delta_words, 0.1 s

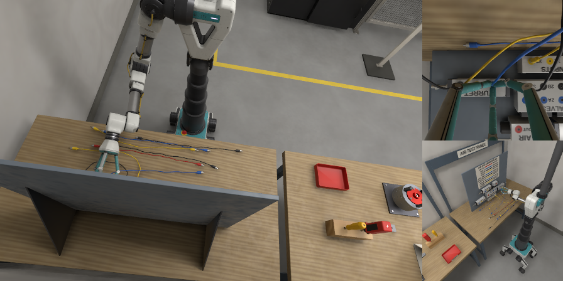R -334 1051 269, -9 24 -97, 85 -49 -20, 3, tips 0 -8 200, 6 4 196, -6 4 196. Base. Camera 1964, 12 89 44, 99 -13 0

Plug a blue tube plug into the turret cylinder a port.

R down 1 near 1 tipaway 0 open 4t500513496i484488492m517490492
